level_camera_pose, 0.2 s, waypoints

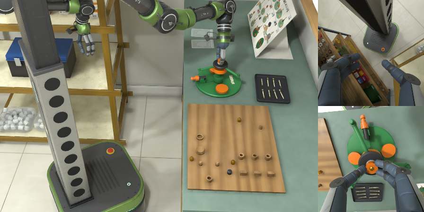R 276 1128 1484, 1 100 0, 3 0 100, 17, tips 0 -18 145, 12 17 146, -12 17 146. L -360 1157 1591, 10 92 -39, -63 36 69, 49, tips 0 34 146, 12 -32 146, -12 -33 147. Base. Camera 2118, -1 69 72, 100 1 0
R569782621501600500503500600017t500500500i500500500m500500500 L410789648510592461437536569049t500500500i500500500m500500500 B500500500

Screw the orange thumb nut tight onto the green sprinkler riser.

R569782621500600499559501581003t500510496i500493498m500494498 L410789648510591461438537569050m500499500
